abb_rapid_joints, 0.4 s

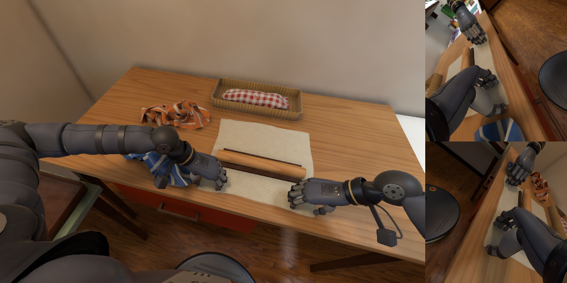R joints 19 62 -37 121 86 -64 -47, 367 -201 855, 0 1 -100, 8 100 1, 50, tips 15 14 124, 21 79 125, 4 79 125, -13 80 122, -27 81 109. L joints 59 56 -86 124 76 -46 -21, 364 101 855, 1 -1 -100, -10 99 -1, 50, tips 15 -14 124, 21 -79 125, 4 -79 125, -13 -80 122, -28 -82 109. Torso joints 703. Base. Head 15 52. Camera 122 19 1408, 60 16 -79, 26 -97 0
T_ROB_R: MoveAbsJ [19.2,62.1,-37.2,120.8,86.5,-63.8,-47.3], vmax, fine, tool0;
T_ROB_R: g_MoveTo 49.7;
T_ROB_R: Set_thumb [14.7,14.5,124.1];
T_ROB_R: Set_index [20.9,78.9,125.3];
T_ROB_R: Set_middle [4.0,79.5,124.9];
T_ROB_R: Set_ring [-12.9,79.5,121.6];
T_ROB_R: Set_little [-27.4,81.5,108.9];
T_ROB_L: MoveAbsJ [59.0,56.2,-86.0,123.9,76.2,-45.6,-21.2], vmax, fine, tool0;
T_ROB_L: g_MoveTo 49.8;
T_ROB_L: Set_thumb [15.1,-14.2,124.3];
T_ROB_L: Set_index [21.0,-78.9,125.4];
T_ROB_L: Set_middle [3.9,-79.1,125.2];
T_ROB_L: Set_ring [-13.0,-79.7,121.8];
T_ROB_L: Set_little [-27.8,-82.0,109.1];
Set_torso [703.3];
Set_base [0.0,0.0,0.0];
Set_head [14.9,52.0];

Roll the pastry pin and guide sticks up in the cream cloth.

T_ROB_R: MoveAbsJ [19.4,61.7,-37.4,120.5,86.3,-64.0,-47.4], vmax, fine, tool0;
T_ROB_R: g_MoveTo 25.8;
T_ROB_R: Set_thumb [16.3,35.5,120.6];
T_ROB_R: Set_index [20.9,68.2,123.7];
T_ROB_R: Set_middle [4.0,74.3,124.4];
T_ROB_R: Set_ring [-13.0,73.5,121.6];
T_ROB_R: Set_little [-27.4,76.5,108.9];
T_ROB_L: MoveAbsJ [58.9,55.9,-86.1,123.6,76.0,-45.6,-21.1], vmax, fine, tool0;
T_ROB_L: g_MoveTo 25.6;
T_ROB_L: Set_thumb [16.6,-35.3,120.8];
T_ROB_L: Set_index [21.0,-67.9,123.9];
T_ROB_L: Set_middle [3.9,-73.4,124.2];
T_ROB_L: Set_ring [-13.0,-73.7,121.8];
T_ROB_L: Set_little [-27.8,-76.0,109.1];
